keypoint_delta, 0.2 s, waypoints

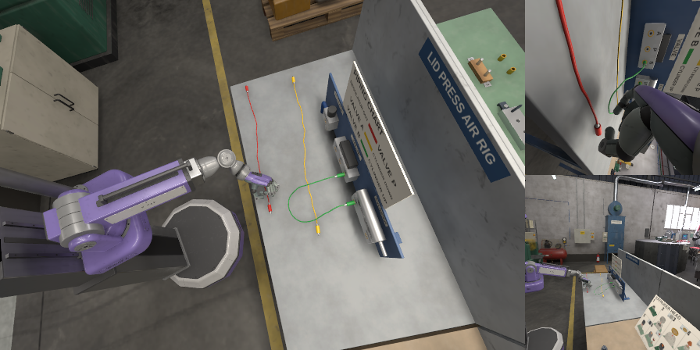R -133 945 204, 15 61 -78, 98 0 19, 11, tips 17 27 104, 18 69 105, 7 36 87, -9 31 78, -18 32 70. Base. Camera 980, -15 94 30, 99 16 0

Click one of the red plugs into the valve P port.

R501502499500500502491501499t500500500i500500499m500500500r500499499l500500501 B499500500
